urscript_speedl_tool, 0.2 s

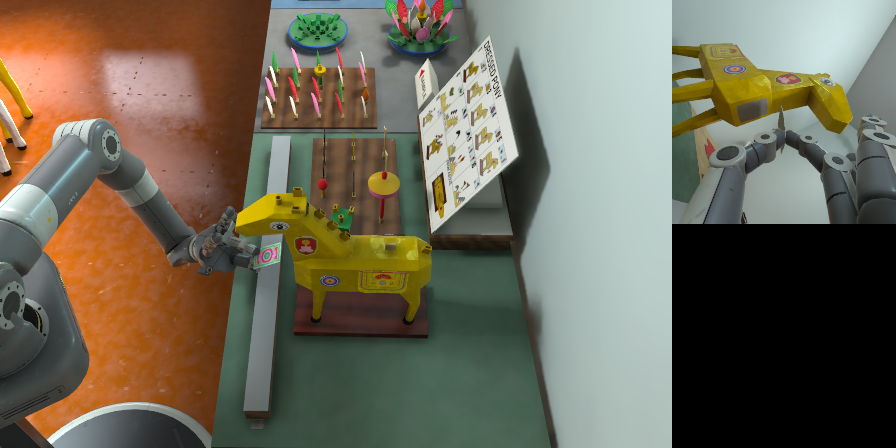R -182 1079 801, 72 -52 -46, -56 -83 7, 0, tips 0 -9 175, 30 105 172, 0 9 177, -30 101 174. Base. Camera 1266, -1 78 63, 100 1 0

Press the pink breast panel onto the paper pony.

speedl(in_tool([0.054, -0.051, 0.060, -0.05, -0.05, -0.07]), a=5)
rq_move(255)
set_thumb([0.000, -0.011, 0.009])
set_index([0.000, 0.000, 0.000])
set_middle([0.000, 0.014, 0.009])
set_ring([0.000, -0.008, -0.001])
set_base([0.000, 0.000, 0.00])
